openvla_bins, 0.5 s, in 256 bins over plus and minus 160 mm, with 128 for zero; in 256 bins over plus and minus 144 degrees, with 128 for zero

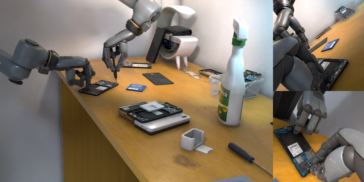R -73 -81 1196, -4 94 33, -100 -4 2, 0, tips 19 39 122, 24 54 124, 6 55 124, -14 43 56. L -156 -18 1146, 39 77 50, -79 56 -24, 0, tips 23 -44 81, 23 -38 119, 6 -44 75, -13 -40 67. Base. Camera 377, 4 -95 -32

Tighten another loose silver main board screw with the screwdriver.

128 128 128 128 128 128 0 128 128 128 128 128 128 128 128 128 128 128 128 128 128 128 128 128 128 0 128 128 128 128 128 128 128 128 128 128 128 128 128 128 128
